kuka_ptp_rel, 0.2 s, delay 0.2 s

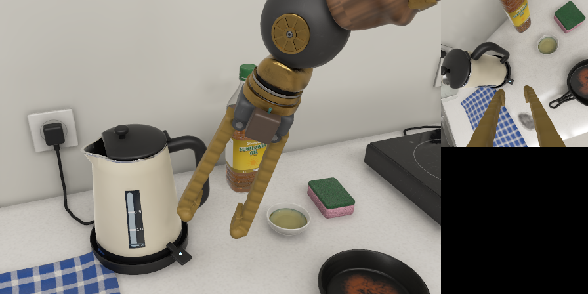R joints -42 9 113 0 37 -111, 591 504 157, 27 23 -94, -41 -85 -33, 58. Camera 85 679 582, 81 -30 -50, -34 -94 0

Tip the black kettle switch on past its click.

PTP_REL {A1 -0.09, A2 -0.61, A3 0.06, A4 -0.08, A5 0.76, A6 0.13}
GRIP(111.3)
